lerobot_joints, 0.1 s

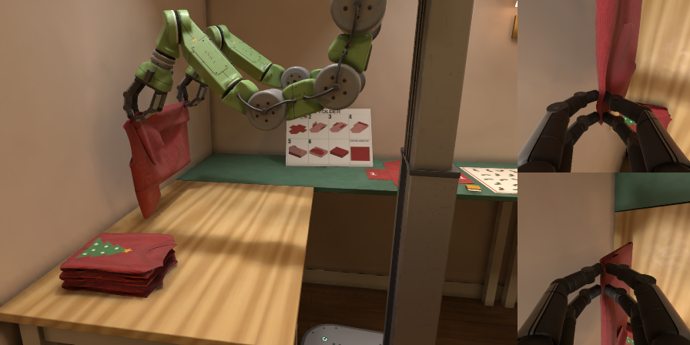R joints -3 10 68 47 142 116 -41, 680 -157 347, 49 5 -87, -86 -9 -50, 0, tips 19 -7 146, 18 8 147, -18 7 147, -18 -10 147. L joints -1 12 47 78 48 -136 55, 643 204 346, 49 5 -87, -86 -8 -50, 0, tips 17 3 147, 18 -13 147, -18 -13 147, -18 4 147. Torso joints 784. Base. Camera 58 1087 467, 26 -93 -27, -96 -27 -1
{"right_j1.pos": -3.4, "right_j2.pos": 9.8, "right_j3.pos": 67.9, "right_j4.pos": 46.7, "right_j5.pos": 142.5, "right_j6.pos": 116.0, "right_j7.pos": -40.8, "right_grip.pos": 0, "right_thumb_x.pos": 18.6, "right_thumb_y.pos": -6.8, "right_thumb_z.pos": 145.7, "right_index_x.pos": 18.4, "right_index_y.pos": 8.3, "right_index_z.pos": 146.7, "right_middle_x.pos": -18.4, "right_middle_y.pos": 6.7, "right_middle_z.pos": 146.7, "right_ring_x.pos": -18.4, "right_ring_y.pos": -9.9, "right_ring_z.pos": 146.7, "left_j1.pos": -0.6, "left_j2.pos": 12.2, "left_j3.pos": 46.6, "left_j4.pos": 77.6, "left_j5.pos": 47.7, "left_j6.pos": -135.6, "left_j7.pos": 55.2, "left_grip.pos": 0, "left_thumb_x.pos": 17.1, "left_thumb_y.pos": 3.1, "left_thumb_z.pos": 146.6, "left_index_x.pos": 18.4, "left_index_y.pos": -13.3, "left_index_z.pos": 146.7, "left_middle_x.pos": -18.4, "left_middle_y.pos": -12.6, "left_middle_z.pos": 146.8, "left_ring_x.pos": -18.4, "left_ring_y.pos": 4.3, "left_ring_z.pos": 147.1, "t1.pos": 784.4, "forward.pos": 0.0, "left.pos": 0.0, "turn_left.pos": 0.0}

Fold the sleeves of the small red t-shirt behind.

{"right_j1.pos": -3.3, "right_j2.pos": 8.2, "right_j3.pos": 68.4, "right_j4.pos": 47.8, "right_j5.pos": 142.5, "right_j6.pos": 116.0, "right_j7.pos": -41.0, "right_grip.pos": 0, "right_thumb_x.pos": 18.3, "right_thumb_y.pos": 18.3, "right_thumb_z.pos": 130.4, "right_index_x.pos": 18.4, "right_index_y.pos": -29.4, "right_index_z.pos": 121.5, "right_middle_x.pos": -18.4, "right_middle_y.pos": -30.7, "right_middle_z.pos": 120.4, "right_ring_x.pos": -18.4, "right_ring_y.pos": 27.6, "right_ring_z.pos": 122.1, "left_j1.pos": -0.6, "left_j2.pos": 10.8, "left_j3.pos": 46.9, "left_j4.pos": 78.8, "left_j5.pos": 47.6, "left_j6.pos": -135.5, "left_j7.pos": 55.2, "left_grip.pos": 0, "left_thumb_x.pos": 18.6, "left_thumb_y.pos": -23.9, "left_thumb_z.pos": 128.9, "left_index_x.pos": 18.4, "left_index_y.pos": 25.7, "left_index_z.pos": 122.6, "left_middle_x.pos": -18.4, "left_middle_y.pos": 25.9, "left_middle_z.pos": 122.2, "left_ring_x.pos": -18.4, "left_ring_y.pos": -33.3, "left_ring_z.pos": 119.3, "t1.pos": 784.4, "forward.pos": 0.1, "left.pos": 0.1, "turn_left.pos": 0.0}
